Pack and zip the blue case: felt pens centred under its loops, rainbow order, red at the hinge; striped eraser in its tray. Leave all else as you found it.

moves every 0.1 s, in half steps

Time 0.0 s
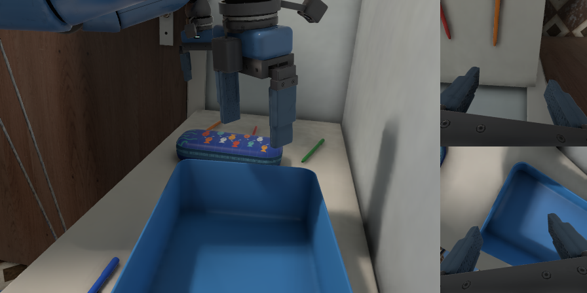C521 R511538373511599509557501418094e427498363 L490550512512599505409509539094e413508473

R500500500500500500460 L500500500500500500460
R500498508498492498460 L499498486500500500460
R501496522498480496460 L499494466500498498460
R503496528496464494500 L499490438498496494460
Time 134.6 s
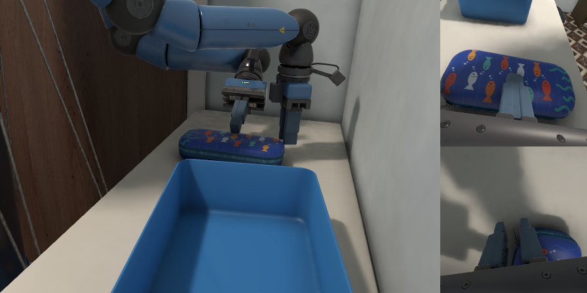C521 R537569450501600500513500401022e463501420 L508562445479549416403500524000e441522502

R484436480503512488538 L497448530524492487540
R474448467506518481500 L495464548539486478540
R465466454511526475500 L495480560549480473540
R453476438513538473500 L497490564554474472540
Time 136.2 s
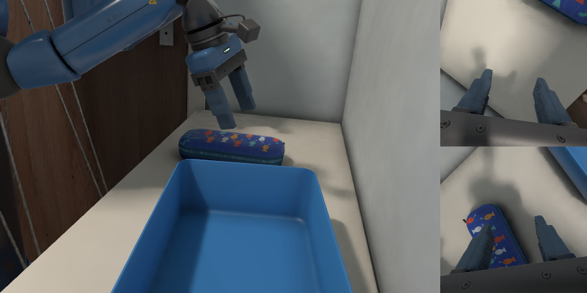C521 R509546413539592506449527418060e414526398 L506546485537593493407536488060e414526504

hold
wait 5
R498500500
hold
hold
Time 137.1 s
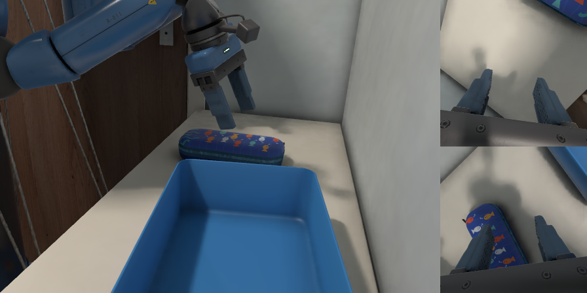C521 R508546413539592506449527418060e414526398 L506546485537593493407536489060e414526504

hold
hold
hold
hold
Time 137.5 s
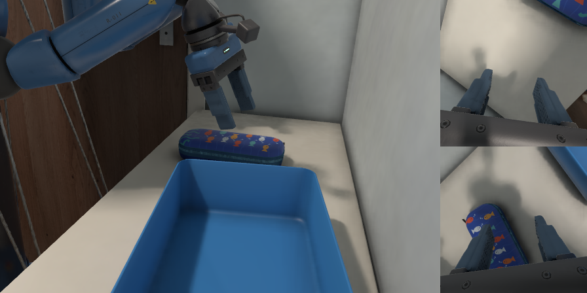C521 R508546413539592506449527418060e414526398 L506546485537593493407536489060e414526504

done
